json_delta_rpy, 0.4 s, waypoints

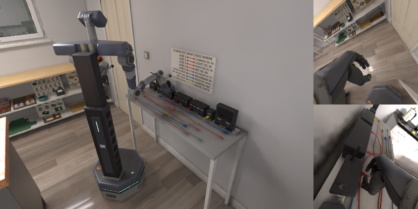R 314 -487 48, 12 -2 -99, -77 -63 -8, 5, tips 16 33 106, 18 61 108, 7 44 68, -10 40 61, -22 40 55. L 426 189 109, -4 -22 -98, -46 -86 21, 23, tips 15 -28 124, 23 -66 125, 6 -66 125, -10 -40 66, -21 -39 60. Base. Camera -1171 -741 835, 84 21 -49, 21 -98 -5

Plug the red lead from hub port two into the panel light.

{"right": {"position": {"x": -15.6, "y": 40.8, "z": 19.4}, "rotation": {"roll": -0.2, "pitch": 0.3, "yaw": 6.3}, "grip": 0.07, "thumb": {"thumb_x": 0.2, "thumb_y": -0.3, "thumb_z": 0.2}, "index": {"index_x": 0.1, "index_y": 0.4, "index_z": -0.2}, "middle": {"middle_x": 0.0, "middle_y": -0.5, "middle_z": 5.2}, "ring": {"ring_x": 0.0, "ring_y": 0.6, "ring_z": 4.2}, "little": {"little_x": -0.1, "little_y": -0.1, "little_z": 2.7}}, "left": {"position": {"x": -0.3, "y": 0.2, "z": 0.1}, "thumb": {"thumb_x": 0.2, "thumb_y": -0.2, "thumb_z": 0.1}, "middle": {"middle_x": -0.2, "middle_y": -0.5, "middle_z": -0.2}, "ring": {"ring_x": -0.1, "ring_y": 0.0, "ring_z": -0.4}, "little": {"little_x": 0.3, "little_y": 0.0, "little_z": 0.0}}}
